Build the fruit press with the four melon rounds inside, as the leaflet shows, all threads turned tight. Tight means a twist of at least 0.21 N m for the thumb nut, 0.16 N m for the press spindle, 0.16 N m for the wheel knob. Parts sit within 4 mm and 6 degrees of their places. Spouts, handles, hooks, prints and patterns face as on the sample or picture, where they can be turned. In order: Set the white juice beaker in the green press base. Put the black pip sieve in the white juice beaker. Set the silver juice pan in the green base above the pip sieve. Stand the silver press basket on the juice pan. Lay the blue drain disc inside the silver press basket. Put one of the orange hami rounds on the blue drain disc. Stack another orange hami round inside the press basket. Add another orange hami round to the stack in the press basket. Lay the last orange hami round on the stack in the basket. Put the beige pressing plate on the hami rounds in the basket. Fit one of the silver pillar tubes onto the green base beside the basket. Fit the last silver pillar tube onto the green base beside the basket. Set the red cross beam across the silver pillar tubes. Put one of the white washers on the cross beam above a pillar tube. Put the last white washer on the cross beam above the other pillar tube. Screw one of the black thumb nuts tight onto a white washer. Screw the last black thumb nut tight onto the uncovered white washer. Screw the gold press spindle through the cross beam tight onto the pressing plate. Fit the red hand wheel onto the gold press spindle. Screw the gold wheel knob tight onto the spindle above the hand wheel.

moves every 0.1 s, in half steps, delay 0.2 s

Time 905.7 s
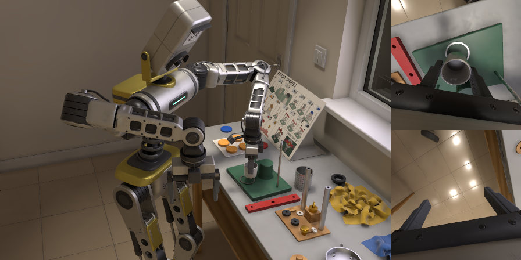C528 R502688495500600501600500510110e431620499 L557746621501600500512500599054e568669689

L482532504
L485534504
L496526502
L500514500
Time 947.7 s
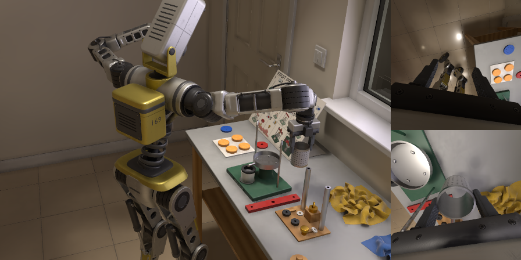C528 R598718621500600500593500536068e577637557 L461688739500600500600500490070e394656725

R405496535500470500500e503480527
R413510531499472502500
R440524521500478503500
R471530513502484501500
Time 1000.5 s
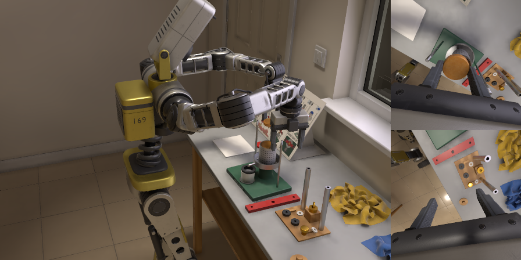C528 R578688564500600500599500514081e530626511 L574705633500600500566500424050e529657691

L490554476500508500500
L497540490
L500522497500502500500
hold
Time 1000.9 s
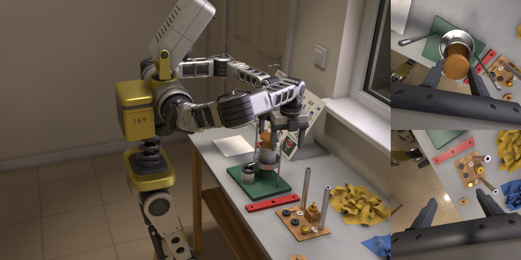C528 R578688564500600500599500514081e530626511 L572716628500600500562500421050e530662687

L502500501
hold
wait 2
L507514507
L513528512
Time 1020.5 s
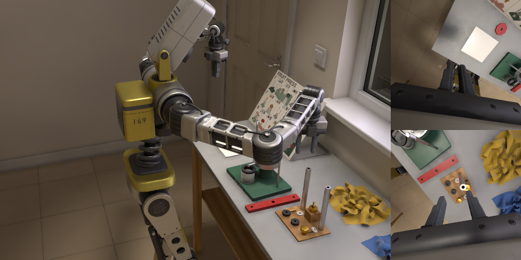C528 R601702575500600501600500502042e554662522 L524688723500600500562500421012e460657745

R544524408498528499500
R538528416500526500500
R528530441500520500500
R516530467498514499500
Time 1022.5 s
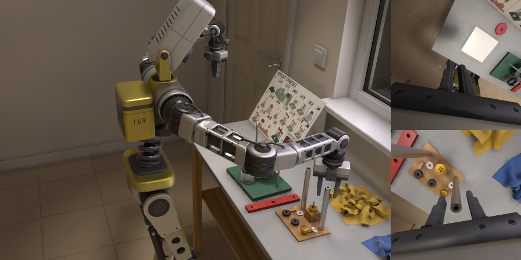C528 R613726551500600500597500475020e549668517 L524688723500600500562500421012e460657745

hold
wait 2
R500478500
R500454500
R499424502500496500500
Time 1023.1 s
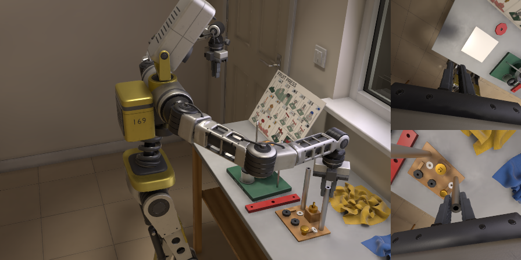C528 R613726551500600500597500475018e549668517 L524688723500600500562500421012e460657745

R498402503500492500500
R497392508500486500500
R495390514500482500500
R489392522500482500500
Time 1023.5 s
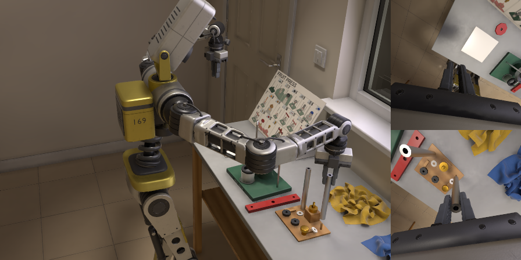C528 R613705552500600500598500481018e550662518 L524688723500600500562500421012e460657745

R484396533500480500500e510456517
R476404547500478500500e509448519
R471412558500478500500e508442523
R464424570500480500500e506438526
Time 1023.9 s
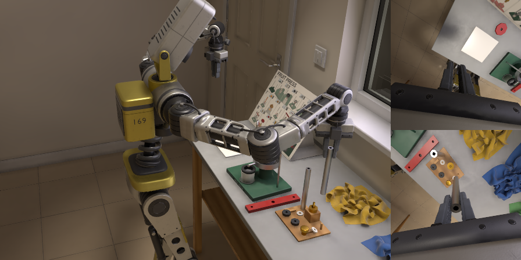C528 R609682559500600500600500496018e553653522 L524688723500600500562500421012e460656745

R458436578500480500500e503438527
R454450588500482500500e502440531
R452464594502482501500e500442534
R451472595502482501500e499444539
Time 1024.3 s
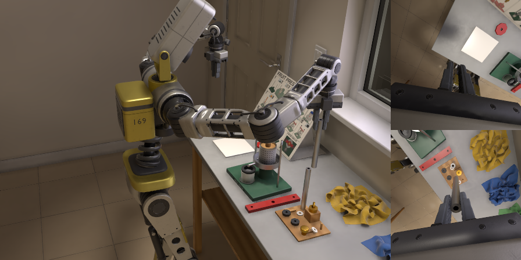C528 R600668576500600500599500511018e553639528 L524688723500600500562500421012e460657745

R451478595500482500500e504456545
R452488594500482500500e511472547
R455498586502482501500
R468510561502484501500
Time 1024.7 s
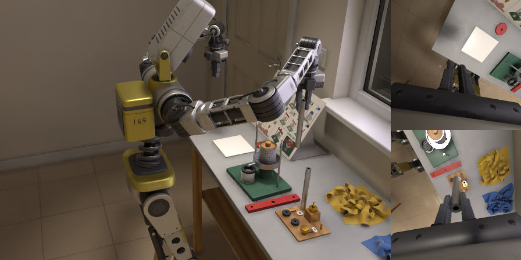C528 R590663594500600500597500523018e554630537 L524688723500600500562500421012e460657745

R483520534500488500500
R492516514
hold
R500500500
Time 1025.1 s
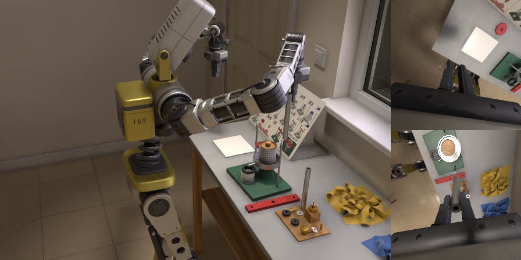C528 R584666606500600500594500534018e556629542 L524688723500600500562500421012e460657745

hold
R502500501
R499502509
R494506518
R494510518
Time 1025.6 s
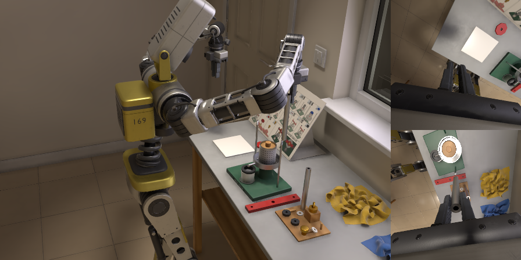C528 R584666606500600500594500533018e557630543 L524688723500600500562500421012e460657745

R496512512
R499508504
hold
R500500500
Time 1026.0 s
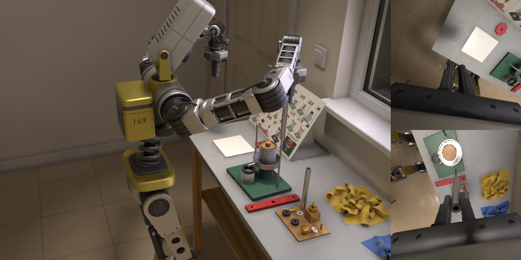C528 R583668610500600500594500533018e557630544 L524688723500600500562500421012e460657745

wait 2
R500504500
R500508500
R500510500
R498510499
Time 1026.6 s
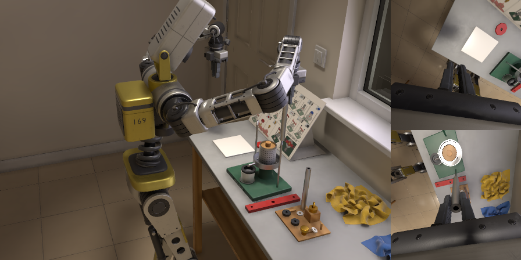C528 R583669610500600500594500533018e557630544 L524688723500600500562500421012e460657745

R498510499
R500510500
R500510500
R500512500
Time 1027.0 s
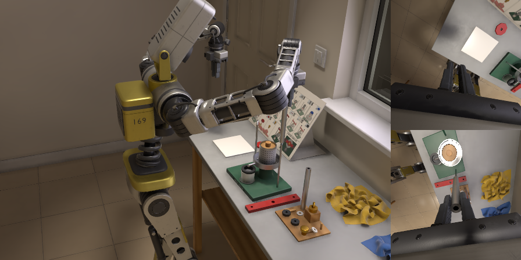C528 R583672610500600500594500533018e558631544 L524688723500600500562500421012e460657745

R500512500
R500510500
R500510500
R500510500
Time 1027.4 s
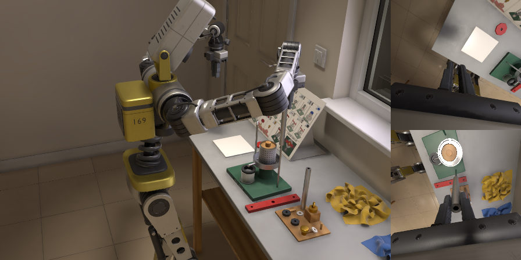C528 R583674610500600500594500533018e558633543 L524688723500600500562500421012e460657745

hold
hold
hold
R500518500
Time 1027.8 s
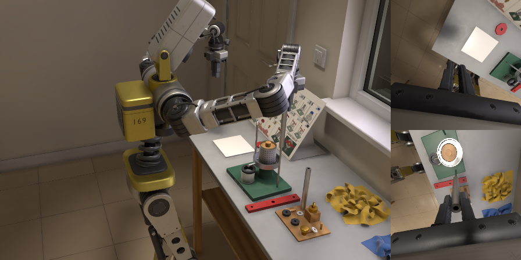C528 R583676610500600500594500533018e558633543 L524688723500600500562500421012e460657745

R500542500
R500566500e506522492
R500582500e505526489
R499592502
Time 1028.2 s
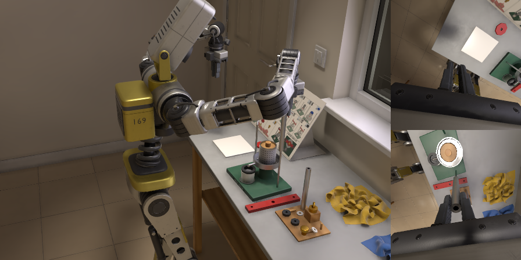C528 R583687610500600500594500533018e559636542 L524688723500600500562500421012e460657745

R500594500
R500594500
R500592500
R500586500
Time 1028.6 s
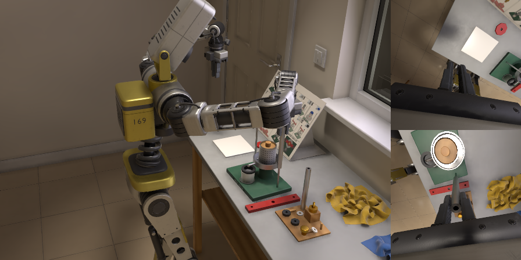C528 R583705610500600500594500533018e561645541 L524688723500600500562500421012e460657745

R499576502
R499554502e505520506
R499532502e502508501
R500514500e500502497
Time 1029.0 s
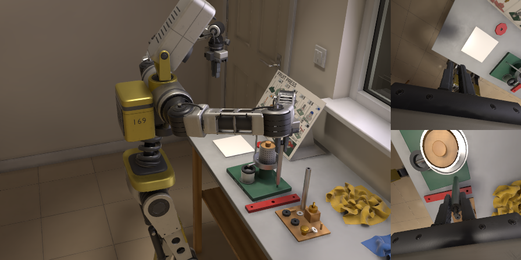C528 R583722610500600500594500533018e563652542 L524688723500600500562500421012e460657745

hold
hold
hold
R500500500500500500514
hold
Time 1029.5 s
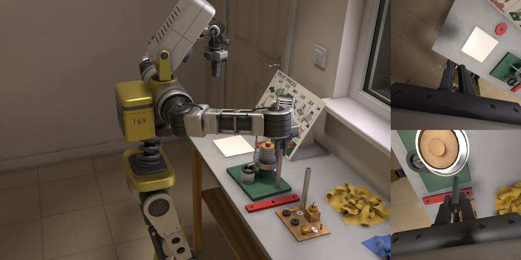C528 R583723610500600500594500533018e563652542 L524688723500600500562500421012e460657745

hold
hold
hold
hold
R500482500
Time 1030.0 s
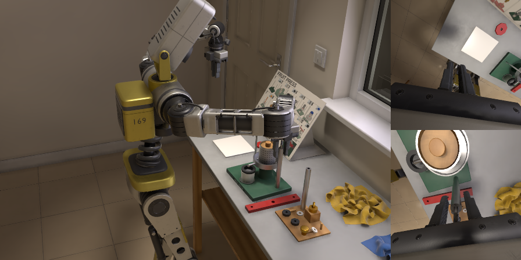C528 R583723610500600500594500533032e563652542 L524688723500600500562500421012e460657745

R500464500
R500454500
R500452497500500500510
R502460487500506500500
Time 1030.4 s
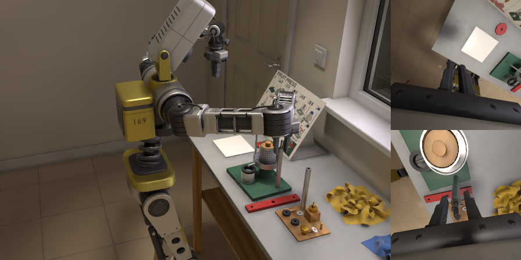C528 R583715610500600500594500533032e562649541 L524688723500600500562500421012e460657745

R508476471500512500500
R523486450500518500500
R539492432500522500500
R551498423500524500500
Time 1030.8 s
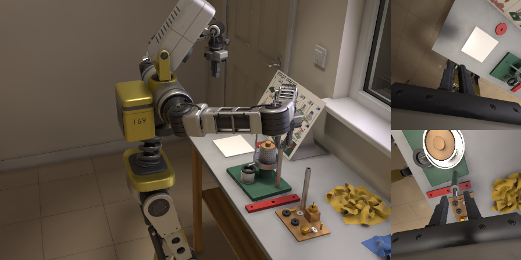C528 R587710601500600500597500523042e560648536 L524688723500600500562500421012e460657745

R553502423500522500500e481502464
R551506426499522502500
R548504433500520500500
R536506450500514500500
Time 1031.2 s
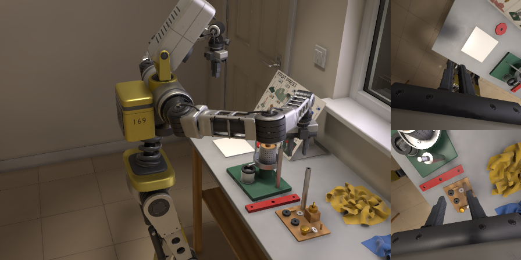C528 R597710587500600501600500508042e556649528 L524688723500600500562500421012e460657745

R523504468498508499500
R512502484498504499500
R504500495
hold
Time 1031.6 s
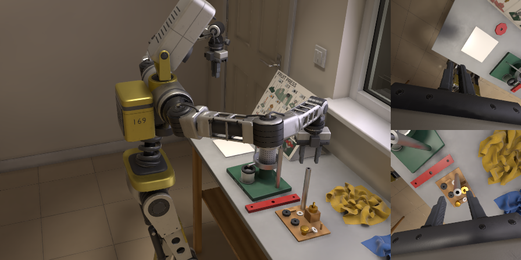C528 R603711579500600500600500500042e555650525 L524688723500600500562500421012e460657745

hold
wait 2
R500500503
hold
hold
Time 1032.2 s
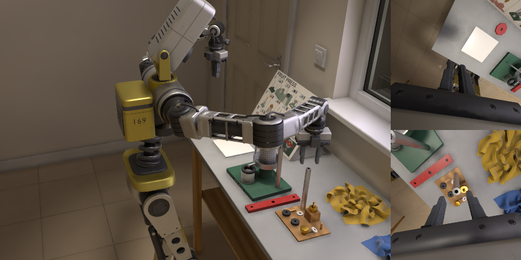C528 R603711579500600500600500501042e555650525 L524688723500600500562500421012e460657745

hold
R502518501
R502538501
R502550501
R502550501
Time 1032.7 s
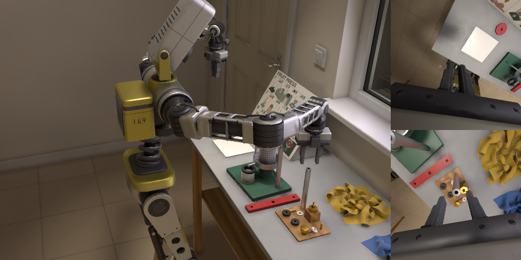C528 R603715579500600500600500501042e555651526 L524688723500600500562500421012e460657745

R500546500
R500538500
R500522500
hold
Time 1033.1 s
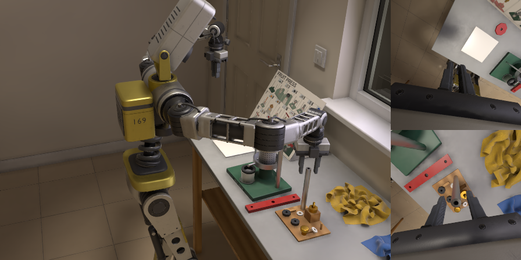C528 R603724579500600500600500500042e556655526 L524688723500600500562500421012e460657745

hold
R500500500500500500460
R500500500500500500460
R500500500500500500470
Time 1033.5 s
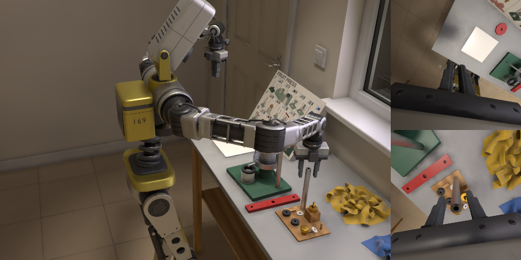C528 R603726579500600500600500501031e556656526 L524688723500600500562500421012e460657745

hold
hold
hold
R500480500
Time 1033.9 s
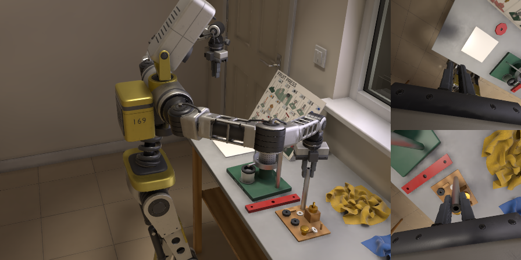C528 R603726579500600500600500500017e556656526 L524688723500600500562500421012e460657745

R500456500
R500428503500496500500e496468499
R501410506500492500500
R500402520500488500500
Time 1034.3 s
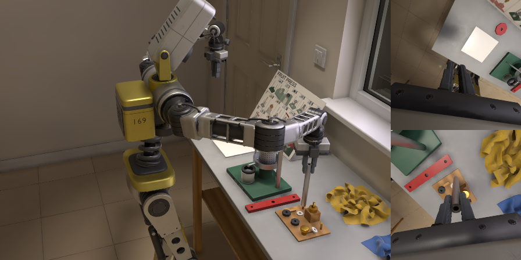C528 R603717580500600500600500502017e555652526 L524688723500600500562500421012e460657745

R500404537500484500500
R501414557500480500500
R501428574500480500500
R498444588500482500500
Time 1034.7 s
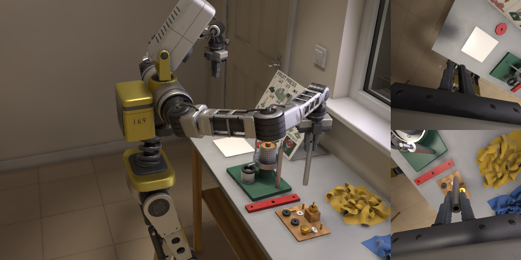C528 R603697587500600500599500514017e557644531 L524688723500600500562500421012e460657745

R495454595500482500500e523470581
R487460597500482500500e516470578
R475462596500484500500
R463462589500484500500
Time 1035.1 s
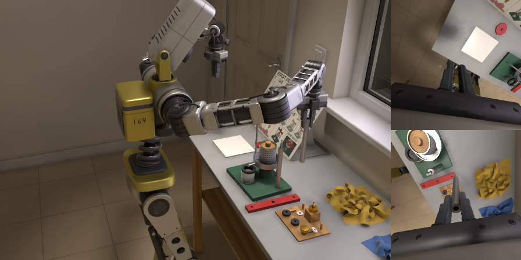C528 R601685610500600500596500529017e561638548 L524688723500600500562500421012e460657745

R454462585501482498500
R444462581503482500500
R435462576502482501500
R430464570500482500500
